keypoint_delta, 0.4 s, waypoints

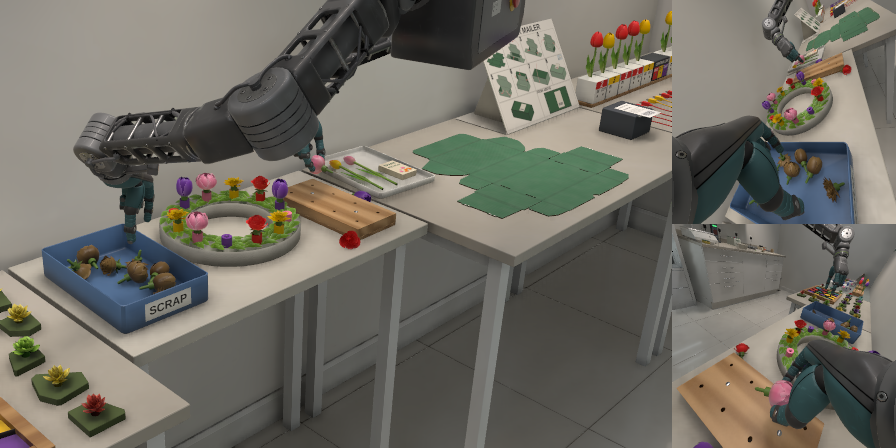R -13 747 1915, 33 94 -10, -45 6 -89, 18, tips 15 23 124, 15 68 125, 7 45 63, -10 42 56. L -322 699 1450, 0 100 1, -13 1 -99, 48, tips 15 -4 124, 15 -89 125, 6 -44 74, -10 -40 66. Base. Camera 866, 2 43 90, 100 -4 0

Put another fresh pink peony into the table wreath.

R510475455457509525463511555t501515496i502485496m500500500r500500500 L500499500501499505500500496t500500500i500499501m500500500r500500500 B500500500
